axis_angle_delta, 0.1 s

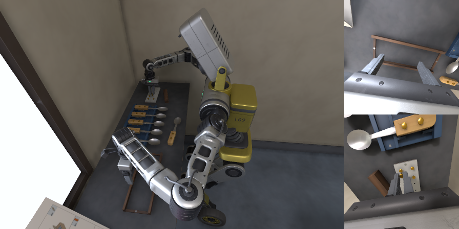R 482 -255 82, 0 0 -100, 99 12 0, 11. L 344 370 123, 0 0 -100, 11 -99 0, 90. Base. Camera 68 722 792, 20 -72 -66, -97 -24 -3

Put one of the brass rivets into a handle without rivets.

right position: -0.1 5.3 0.4; rotation: 0.96 -0.29 -0.02 0.1; gripper: 0.0
left position: 0.0 0.0 -0.1
base: 0.0 0.0 0.0
